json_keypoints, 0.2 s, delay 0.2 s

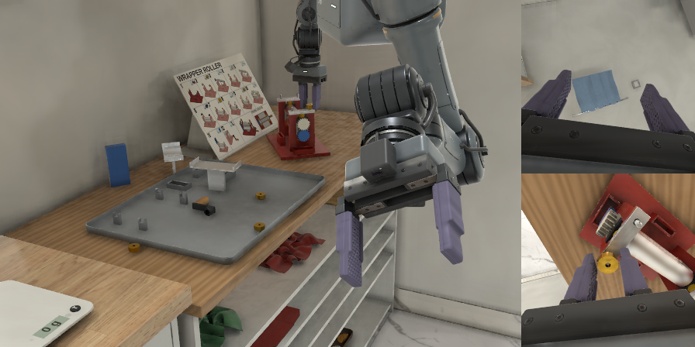R 15 -649 1012, 0 0 -100, 77 -64 0, 33. L 161 702 1208, 19 82 -54, -77 47 44, 94. Base. Camera 331 1212 1499, -8 -93 -35, -99 10 -4
{"right": {"points": [15.3, -648.9, 1132.0, -5.0, -632.0, 1012.0, 35.9, -666.0, 1012.0]}, "left": {"points": [138.2, 604.1, 1272.7, 117.5, 729.2, 1233.1, 204.9, 675.8, 1183.0]}, "base": [0.0, 0.0, 0.000]}

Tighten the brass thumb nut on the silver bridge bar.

{"right": {"points": [15.4, -649.9, 1133.0, 7.8, -643.6, 1013.0, 23.3, -656.4, 1013.0]}, "base": [0.1, 0.0, 0.000]}
